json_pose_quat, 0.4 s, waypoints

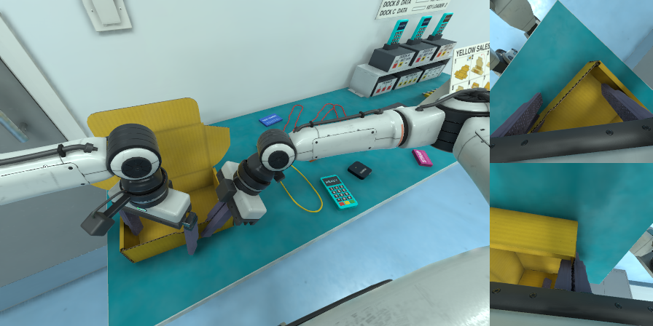R 378 -17 35, 1 59 -81, -100 -4 -4, 3. L 389 77 40, 0 12 -99, 59 80 10, 126. Base. Head -20 46. Camera 145 -28 485, 65 -24 -72, -34 -94 0
{"right": {"position": [0.378, -0.017, 0.035], "rotation": [0.228, -0.688, 0.655, 0.212], "gripper": 0.003}, "left": {"position": [0.389, 0.077, 0.040], "rotation": [0.018, -0.309, -0.949, -0.060], "gripper": 0.126}, "base": [0.000, 0.000, 0.000], "head": [-0.350, 0.804]}

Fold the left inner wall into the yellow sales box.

{"right": {"position": [0.380, -0.024, 0.028], "rotation": [0.227, -0.677, 0.668, 0.208], "gripper": 0.000}, "left": {"position": [0.392, 0.095, 0.033], "rotation": [0.021, -0.297, -0.952, -0.075], "gripper": 0.128}}
